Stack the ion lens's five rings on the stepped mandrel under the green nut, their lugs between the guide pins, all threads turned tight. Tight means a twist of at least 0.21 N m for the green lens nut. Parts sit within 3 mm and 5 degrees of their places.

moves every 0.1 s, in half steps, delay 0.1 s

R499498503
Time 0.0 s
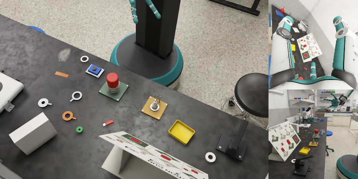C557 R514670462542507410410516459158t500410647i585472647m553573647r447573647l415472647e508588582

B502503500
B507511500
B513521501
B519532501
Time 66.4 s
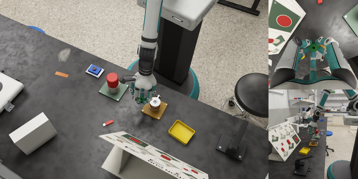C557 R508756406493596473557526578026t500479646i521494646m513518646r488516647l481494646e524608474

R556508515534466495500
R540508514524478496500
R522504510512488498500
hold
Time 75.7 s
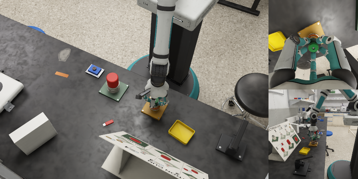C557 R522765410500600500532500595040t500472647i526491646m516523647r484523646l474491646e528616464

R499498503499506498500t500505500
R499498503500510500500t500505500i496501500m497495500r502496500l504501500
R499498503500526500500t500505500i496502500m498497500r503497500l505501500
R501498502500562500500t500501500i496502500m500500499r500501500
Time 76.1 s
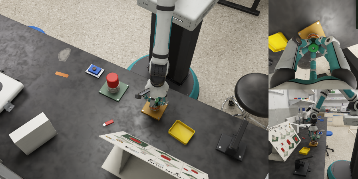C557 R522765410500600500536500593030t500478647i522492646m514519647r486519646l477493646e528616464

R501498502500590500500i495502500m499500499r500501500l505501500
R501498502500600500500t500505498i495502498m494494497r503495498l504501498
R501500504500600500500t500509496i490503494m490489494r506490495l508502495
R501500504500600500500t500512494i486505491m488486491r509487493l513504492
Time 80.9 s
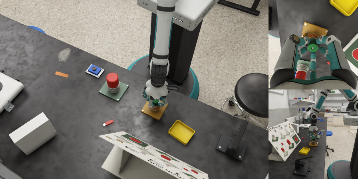C557 R522765410500600500415500448040t500472647i526492646m517522647r484522647l473491647e528616464

R501496502500398500500
R499498503500398500500
R499498503500400500500
R501498502500400500500
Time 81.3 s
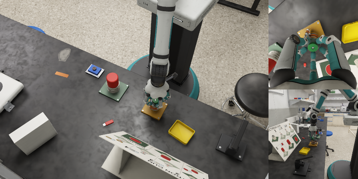C557 R522765410500600500476500403040t500472647i526492646m517522647r484522647l473491647e528616464

R501498502500398500500
R499498503500398500500
R499498503500400500500
R501498502500400500500
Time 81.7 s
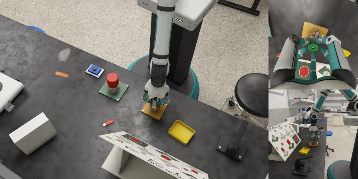C557 R522765410500600500551500414040t500472647i526492646m517522647r484522647l473491647e528616464

R501498504500398500500
R499498504500398500500
R499498503500400500500
R501498502500400500500
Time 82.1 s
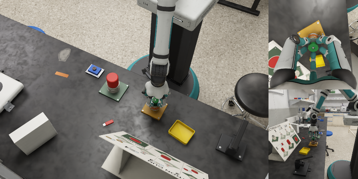C557 R522765410500600500597500474040t500472647i526492646m517522647r484522647l473491647e528616464

R501498502500398500500
R499496503500398500500
R499496503500400500500
R501498502500400500500
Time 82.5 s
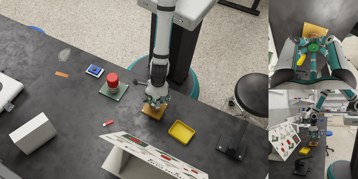C557 R522765410500600500587500549040t500472647i526492646m517522647r484522647l473491647e528616464

R501498502500398500500
R499498503500408500500
R499498503499446498500
hold
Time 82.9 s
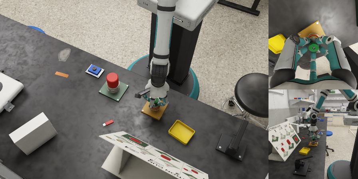C557 R522765410500600500536500593040t500472647i526491646m517522647r484522647l473491647e528616464

R499498503500498500500
hold
hold
R501498504498502501500t500503500i499501500m499499500r501498500l502501500
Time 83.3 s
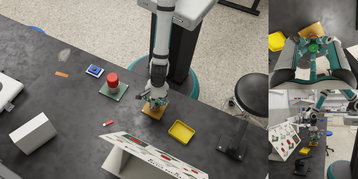C557 R522765410500600501533500594040t500472647i526492646m517522647r484522647l473491647e528616464

R501498504498504501500t500506500i496501500m497496500r503496500l505502500
R501498502500508500500r503496500
R498498501500518500500t500506500i496501500m497496500r503496500l505501500
R499498503500550500500t500506500i496502500m497496500r503496500l505501500
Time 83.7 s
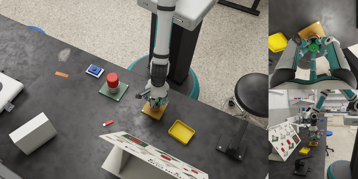C557 R522765410500600500538500593031t500477647i523492646m515520647r486519647l478493647e528616464

R499498503500584500500t500501500i495502500m499500500r500499500l505501500
R501498502500600500500t500503499i498501499m498498499r501497499l502501499
R501498504500602500500t500507496i494502496m494493496r504493496l507502496
R501500504500600500500t500510494i489504493m491489493r508489493l511503493
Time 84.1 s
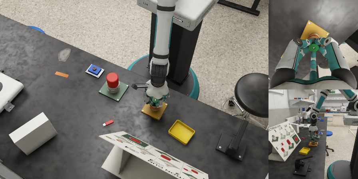C557 R522765410500600500585500553029t500479648i522492647m514519647r487518647l480494647e528616464

R501498502500602500500t500512493i486506492m490488492r509488492l513504492
R501498502500602500500t500512494i487506493m491488493r508489493l513504493
R501496502498602501500t500511495m492489493l512504494
R501496504498602501500r507489494
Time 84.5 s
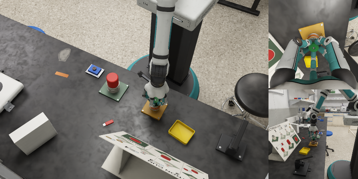C557 R522766410500600500598500478026t500480647i520492646m513518646r488517646l481494646e528616464

R501496502500602500500
R501496502500600500500
R503496501500600500500
R503496501500602500500
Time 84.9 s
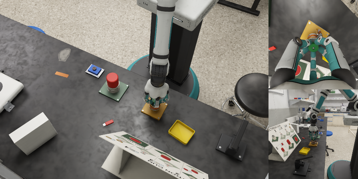C557 R522766410500600500555501416026t500479647i520492646m513517646r488517646l480494646e528616464

R503496501498602501500i488507494m493489494l513503493
R502496499498602501500
R502496499497602499500
R500496500497602499500
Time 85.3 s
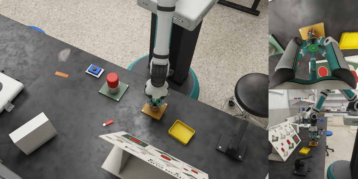C557 R522766411499600501480500402026t500480647i520492646m513518646r487517646l480493646e528616464

R500496500500600500500
R502496499500600500500
R502496499498602501500
R499496498498602501500
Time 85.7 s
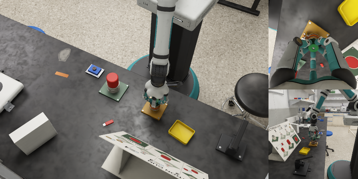C557 R522766411500600501417500444026t500480647i520493646m513518646r487517647l480493646e528616464

R499496498498602501500m494487494r508488493
R499496498498602501500
R500496500498602501500
R500498500499602498500
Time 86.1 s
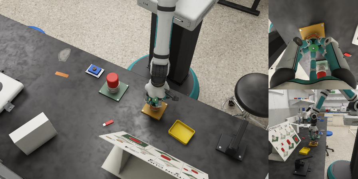C557 R522766411500600501402499518026t500480647i520493646m513518647r487517647l480493646e528616464

R498498501499600498500
R498496501498600501500
R498496501499602503500
R498498501500602500500
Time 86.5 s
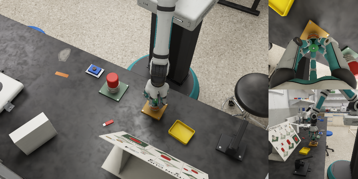C557 R522766410500600500442500581026t500480647i520493646m513518647r487517647l481493646e528616464

R498498501500592500500
R499496503500554500500
R499496503500518500500
hold
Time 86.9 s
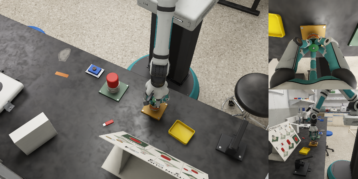C557 R522766410500600500492500600026t500480647i520493646m513518647r488517647l481493646e528616464

hold
R499498503498498501500t500508496i491505495m496490495r506492495l509503496
R499498503498494501500t500502499i497501499m499497499r502498499l503501499
R499496503500490500500t500499500i501500500m500501500r500501500l499500500
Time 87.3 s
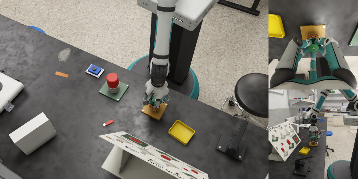C557 R522766410500600500491500600027t500480647i520493646m513518647r487517647l480493646e528616464

R499498503500482500500
R499498503500450500500t500499500i501500500m501500500r500501500
R501498502500416500500m501500500r500501500l500500499
R501498502500400500500t500497499i503499499m503502499r498502499l497499499
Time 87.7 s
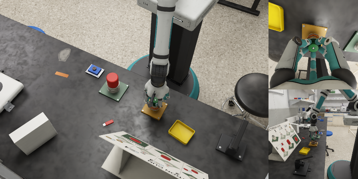C557 R522766410500600500464500593031t500478647i522493647m514520647r486519647l479493647e528616464

R499498503499398498500t500494500i505498500m503504500r497504499l494498500
R499498503499398498500l493498500
R499498503500398500500t500497500i502499501m501501500r499502500l497499501
R501498502500398500500
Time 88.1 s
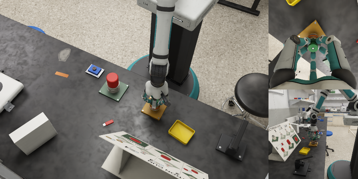C557 R522766410500600500409500541040t500472647i526491646m517523647r483523646l473491646e528616464

R501498502500400500500l501501500
R499498504500400500500
R499498504500398500500
R499498503500398500500
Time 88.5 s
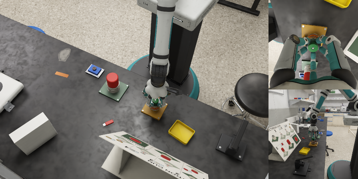C557 R522766410500600500406500465040t500472647i526491647m517522647r484523646l473491646e528616464

R501498502500398500500
R501498502500398500500
R499498503500400500500
R499498503500400500500
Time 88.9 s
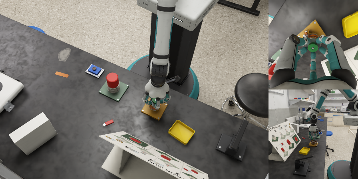C557 R522766410500600500458500409040t500472647i526491647m517522647r484523646l473492646e528616464

R499498503500398500500
R501498502500398500500
R501498502500398500500
R501496502500398500500
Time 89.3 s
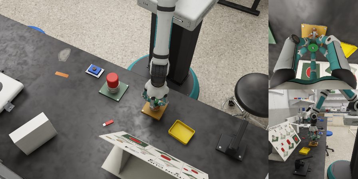C557 R522766410500600500533500406040t500472647i526491647m517522647r484523646l473492646e528616464

R499496503500398500500
R499498503500400500500
R499498503500400500500
R501498502500398500500
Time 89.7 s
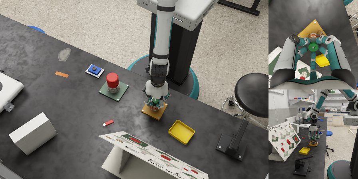C557 R522766410500600500590500456040t500472647i526491647m517522647r484523646l473492646e528616464

R501498502500398500500
R501498502500398500500
R499498503500398500500
R499498504500398500500
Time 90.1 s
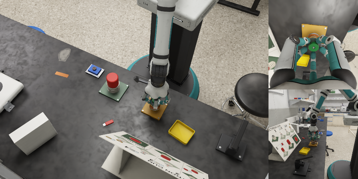C557 R522765410500600500595500532040t500472647i526491647m517522647r484523646l473492646e528616464

R499498504500400500500
R501498502500400500500
R501498502499408498500
R499498503499444498500
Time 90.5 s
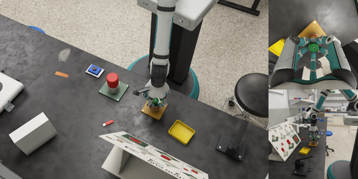C557 R522766410500600500546500589040t500472647i526491647m517522647r484523646l473492646e528616464

hold
hold
Ri499501500m499499500
R501498502498502501500t500504500i496502500m497497500r502497500l503501500
R501498502498504501500t500505500i495502500m496496500l504501500
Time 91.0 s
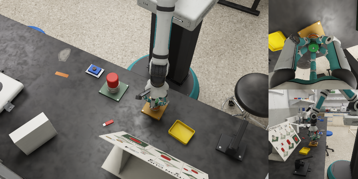C557 R522766410500600500532500595040t500472647i526491647m517522647r484523646l473492646e528616464

R499498503500508500500t500505500i494502500m496496500r503496500l504501500
R499498503500518500500t500505500i494502499m497495499r503496500l504501500
R501498502500550500500t500505500i498501499m500499499r503496500l504501500
R501498502500584500500t500505500r500499500l504501500
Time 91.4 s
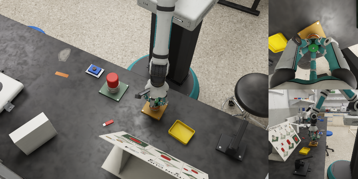C557 R522766410500600500539500592030t500478647i521493647m514519647r486519647l478493646e528616464

R501498502500600500500t500500499r499500499l505501500
R501498504500602500500t500503498i496502498m497497498r502496498l502501499
R501498504500602500500t500507496i490504495m493492496r506492496l506502496
R501498504500602500500t500511495i485507493m491488494r509489494l511504494
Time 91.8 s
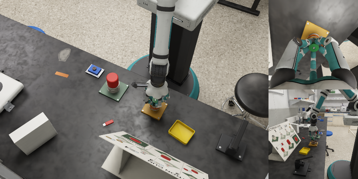C557 R522766410500600500589500545030t500479647i521491647m515519647r487519646l480494647e528616464

R501498502500602500500t500512495i484508492m491488494r509489494l512504493
R501498502500602500500
R501498502500602500500i486508492
R501498502500602500500m492489493
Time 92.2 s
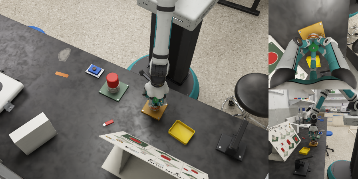C557 R522766410500600500595500469026t500480647i520491647m513517647r488517646l481494646e528616464

R503498501500602500500
R503498501500602500500
R503498501498602501500
R502498499498602501500
